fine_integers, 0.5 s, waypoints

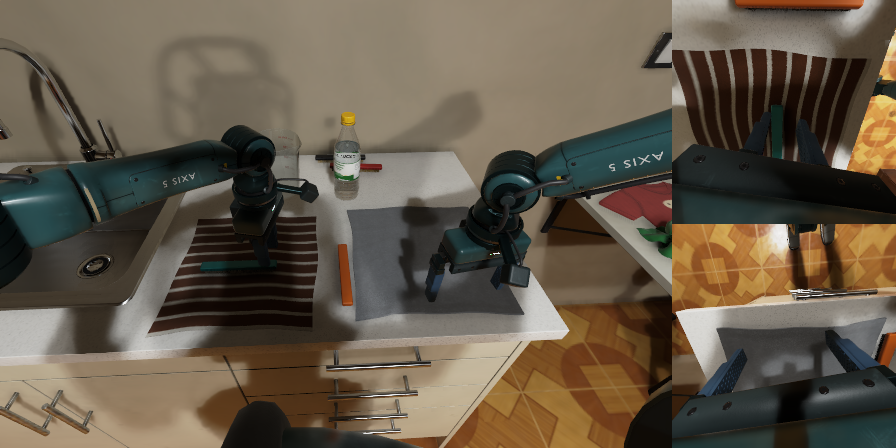R 383 -293 985, 0 0 -100, 0 100 0, 110. L 540 22 977, 0 0 -100, -93 37 0, 36. Base. Head -12 42. Camera 111 -17 1414, 73 -15 -67, -21 -98 0
38262,-29285,98451,19,31409,-8,11000,53972,2220,97706,-17670,25916,22,3613,0,0,0,-2085,7319

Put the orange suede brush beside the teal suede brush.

38256,-29284,98455,18,31408,-7,11000,49692,-3799,98146,-9105,30041,77,3612,0,0,0,-2061,7315
